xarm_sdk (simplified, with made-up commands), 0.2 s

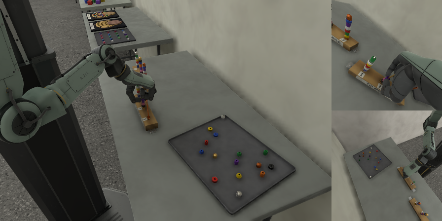R 8 379 59, 0 0 -100, 39 92 0, 3, tips 22 39 129, 24 69 131, 8 53 78, -13 50 70. Base. Camera 635 -65 594, -59 53 -61, 69 73 -3
arm.set_servo_cartesian([8.3, 378.8, 59.0, -179.8, 0.1, 156.7])
arm.set_gripper_position(23)
arm.move_thumb(21.9, 39.1, 129.1)
arm.move_index(24.3, 69.5, 131.4)
arm.move_middle(8.3, 53.2, 78.4)
arm.move_ring(-13.2, 50.3, 69.7)
base.move(0.0, 0.0, 0.0)

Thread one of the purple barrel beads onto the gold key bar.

arm.set_servo_cartesian([8.3, 378.7, 59.1, -179.8, 0.2, 156.7])
arm.set_gripper_position(82)
arm.move_thumb(21.9, 34.0, 128.1)
arm.move_index(23.3, 76.2, 130.4)
arm.move_middle(8.3, 52.2, 83.4)
arm.move_ring(-13.2, 49.3, 74.2)
